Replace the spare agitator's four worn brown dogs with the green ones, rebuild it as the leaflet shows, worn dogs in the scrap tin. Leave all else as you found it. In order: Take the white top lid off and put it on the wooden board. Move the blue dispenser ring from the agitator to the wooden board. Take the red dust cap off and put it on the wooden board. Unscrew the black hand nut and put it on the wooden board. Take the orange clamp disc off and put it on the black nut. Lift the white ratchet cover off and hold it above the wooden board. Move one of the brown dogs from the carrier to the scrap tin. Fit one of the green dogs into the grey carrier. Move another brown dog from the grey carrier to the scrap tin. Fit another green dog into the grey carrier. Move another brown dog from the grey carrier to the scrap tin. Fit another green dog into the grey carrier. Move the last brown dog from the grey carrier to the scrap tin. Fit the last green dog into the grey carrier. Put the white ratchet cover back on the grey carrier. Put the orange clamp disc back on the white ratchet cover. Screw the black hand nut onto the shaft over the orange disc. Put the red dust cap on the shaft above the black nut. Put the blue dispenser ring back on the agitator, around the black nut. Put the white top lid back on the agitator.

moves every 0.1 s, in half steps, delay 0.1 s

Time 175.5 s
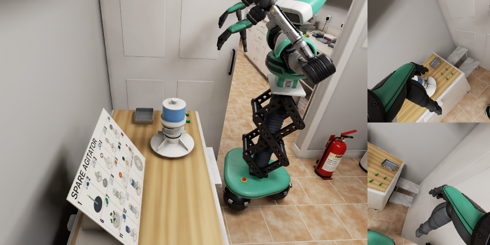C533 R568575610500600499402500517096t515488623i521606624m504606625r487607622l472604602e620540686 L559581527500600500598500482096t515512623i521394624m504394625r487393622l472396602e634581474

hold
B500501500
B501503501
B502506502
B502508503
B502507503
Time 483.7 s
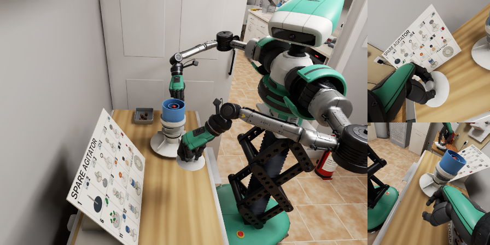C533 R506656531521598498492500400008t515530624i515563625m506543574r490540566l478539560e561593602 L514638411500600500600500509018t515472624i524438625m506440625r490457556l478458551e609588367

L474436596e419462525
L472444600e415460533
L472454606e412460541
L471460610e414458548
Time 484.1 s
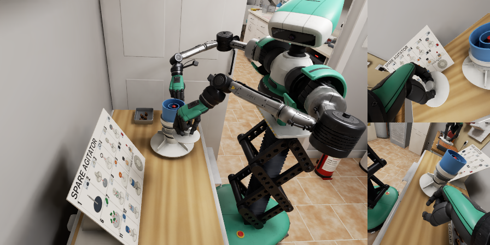C533 R506657531521598498492500400008t515530624i515563625m506543574r490540566l478539560e561594603 L509626431501600500600499509018t515472624i524438625m506440625r490457556l478458551e592580373

L471474613
L470484614
L470492614501500501500
L470496614e423480579
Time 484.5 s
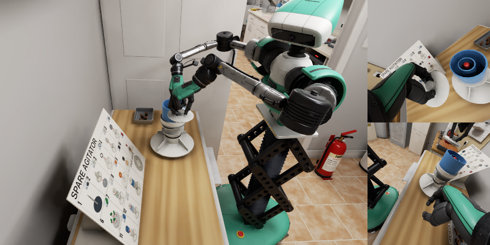C533 R506656531521598498492500400008t515530624i515563625m506543574r490540566l478539560e561594603 L503622453501600500600499509018t515472624i524438625m506440625r490457556l478458551e574574386

L471498610e433480580
L475500600e442486580
L483514571e460498558
L490522540
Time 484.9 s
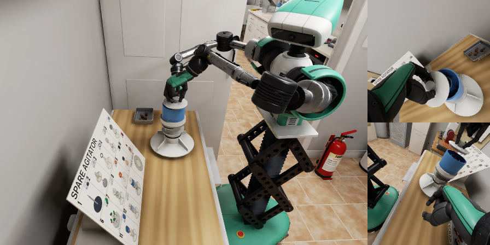C533 R505656532521598498492500400008t515530624i515563625m506543574r490540566l478539560e561594603 L498622474501600500600499509018t515472624i524438625m506440625r490457556l478458551e562572401

L496520513
hold
hold
hold
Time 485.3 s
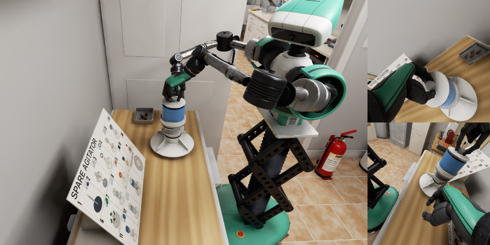C533 R506657531521598498492500400008t515530624i515563625m506543574r490540566l478539560e561594603 L497625477500600500600500509018t515472624i524438625m506440625r490457556l478458551e561573403

hold
hold
L500500500
L500502500
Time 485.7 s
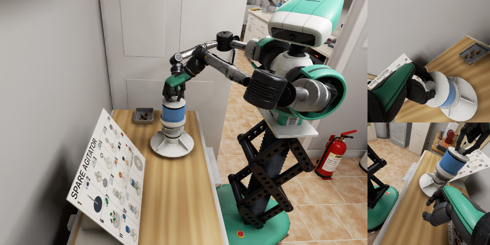C533 R506656532521598498492500400008t515530624i515563625m506543574r490540566l478539560e561594603 L497625477500600500600500509018t515472624i524438625m506440625r490457556l478458551e561573403

L500506500
L501508499
L501510499
hold
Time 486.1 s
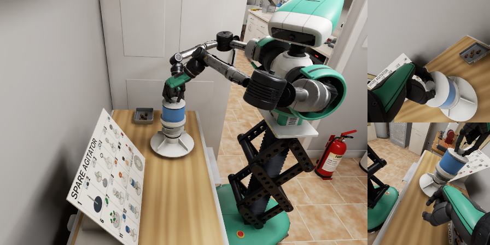C533 R506656532521598498492500400008t515530624i515563625m506543574r490540566l478539560e561594603 L497627477500600500600500509018t515472624i524438625m506440625r490457556l478458551e561573402

hold
L500500500
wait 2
L500508500t500482495i499507498
L500514500t500481494i499508498
L500518500
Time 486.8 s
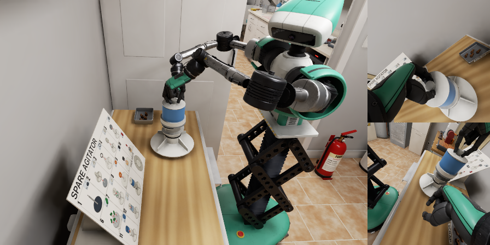C533 R506656532521598498492500400008t515530624i515563625m506543574r490540566l478539560e561594603 L497627477500600501600500509018t515472624i524438625m506440625r490457556l478458551e561574402

L500524500m500508497
hold
Lt502482494m500509496
L499516501
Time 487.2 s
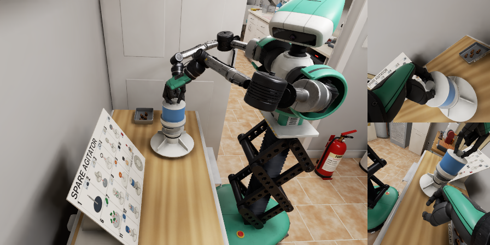C533 R506656531521598498492500400008t515530624i515563625m506543574r490540566l478539560e561594603 L497627477500600501600500509018t515471624i524438625m506440625r490457556l478458551e561574402

L499508501
L499500501
L500492500
hold
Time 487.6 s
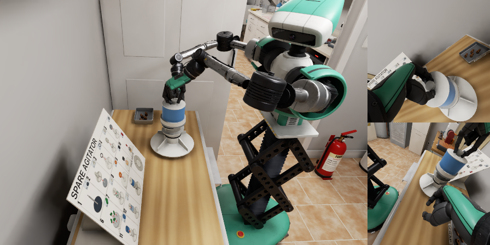C533 R506657531521598498492500400008t515530624i515563625m506543574r490540566l478539560e561594603 L497627477501600501600499509017t515472624i524439625m507440625r490457556l478458551e561574402

L500492500
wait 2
L501496501t500490498i499504499m499505498
L501498501t499500500i500501500m500501500
Lt500501500i500499500m500499500
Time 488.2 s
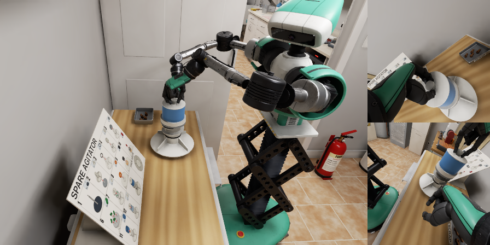C533 R505656531521598498492500400008t515530624i515563625m506543574r490540566l478539560e561594603 L497627477500600500600500509019t515473624i524438625m506440625r490457556l478458551e561574402

L500496500t500501500i500498500m500498500
L500496500t501501500i500497500m500497500
L500490500t500502500i500497500m500497500
L503472500t500508500i500491500m500488500r500501504l500501503
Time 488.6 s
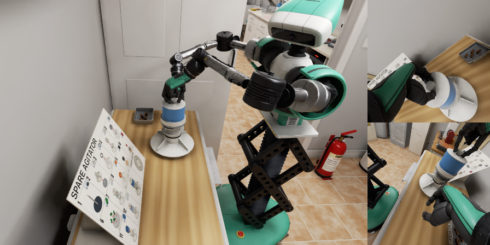C533 R505656532521598498492500400008t515530624i515563625m506543574r490540566l478539560e561594603 L497626477500600500600500509025t515476624i525435625m507436626r490457556l478458551e561574402

L504450496t500515500i500486500m500484500e508476500
L516438482t500517500i499482500m500481500r500502507l501502506e521470484
L528436464t500518500i499482500m500482500l500501503
L546446445t500517500i499482500m500483500r500500503
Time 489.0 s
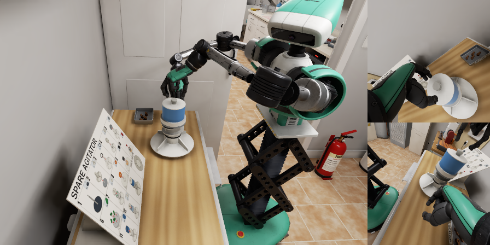C533 R505656532521598498492500400008t515530624i515563625m506543574r490540566l478539560e561594603 L500615474500600500600500509061t515493624i524416626m507416626r490459562l478460556e564569399

L557458430t500517500i500482500m500483500r500500502l500500502
L563468424t500514498i500487499m500483499r500500502
L563468424i500491498
L560470427i500495499r500500502l501500502e570504440
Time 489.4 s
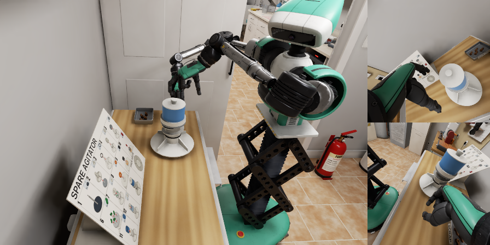C533 R506656531521598498492500400008t515530624i515563625m506543574r490540566l478539560e561594603 L511608460499600501600501509096t515511623i524398625m507395625r490459565l478460558e576569386

L556472432t500501500
L546478445
L534484461
L516492480r500501500
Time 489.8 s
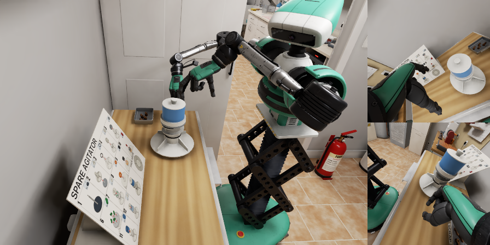C533 R506656531521598498492500400008t515530624i515563625m506543574r490540566l478539560e561594603 L521603448499600501600501509096t515512623i524394624m507394625r490459566l479461559e588571377

hold
hold
hold
hold
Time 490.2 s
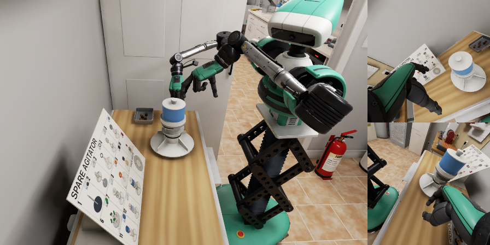C533 R505657532521598498492500400008t515530624i515563625m506543574r490540566l478539560e561594603 L521603448500600500600500509096t515512623i524394624m507394625r490460566l479461559e588571377

hold
hold
hold
hold
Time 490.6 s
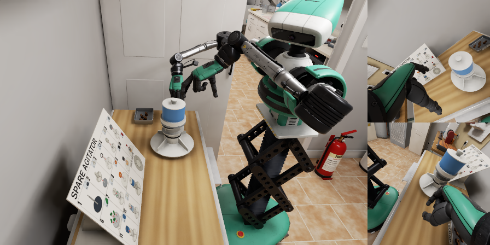C533 R506656531521598498492500400008t515530624i515563625m506543574r490540566l478539560e561594603 L521603448500600500600500509096t515512623i524394624m507394625r490460566l479461559e588571377

hold
hold
hold
hold
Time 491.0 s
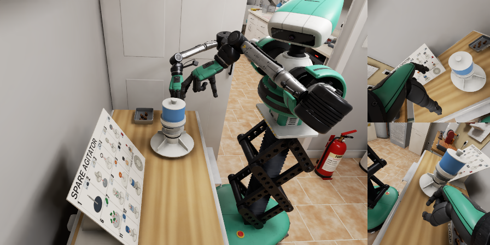C533 R506656532521598498492500400008t515530624i515563625m506543574r490540566l478539560e561594603 L521603448500600500600500509096t515512623i524394624m507394625r490460566l479461559e588571377

done
